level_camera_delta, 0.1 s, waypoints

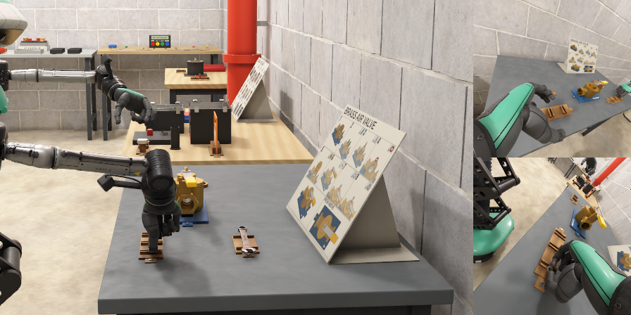R -168 521 1548, 1 100 0, -9 0 100, 1, tips 18 34 107, 19 57 108, 7 43 71, -10 40 63, -21 39 57. L -297 361 2244, 0 59 -80, -100 -1 -1, 67, tips 15 -6 124, 23 -87 125, 6 -88 125, -10 -41 66, -21 -39 59. Base. Camera 534, 0 20 98, 100 0 0

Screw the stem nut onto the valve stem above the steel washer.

R501471510500501500499t500504498i501496498m500500496r500500496l501500498 L499500500500500500500t500500500i500500500m500500500r500500499l500500499 B500500500
